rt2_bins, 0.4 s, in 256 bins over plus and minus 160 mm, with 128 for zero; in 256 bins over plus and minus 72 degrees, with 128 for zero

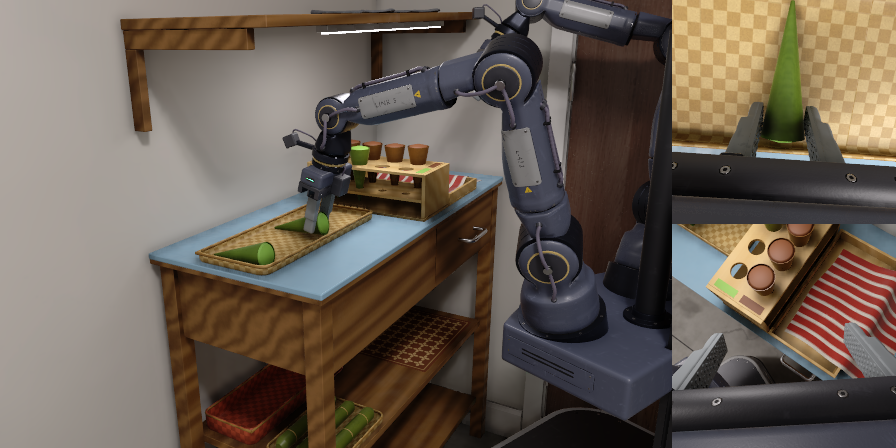R 413 42 251, 29 51 -81, 87 -49 0, 110. L 405 469 33, 25 9 -96, 38 -92 1, 37. Base. Camera -595 1133 412, 78 -55 -30, -59 -81 -2

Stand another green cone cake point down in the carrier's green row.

0 128 128 128 128 128 128 0 132 130 150 97 145 134 170 128 128 128
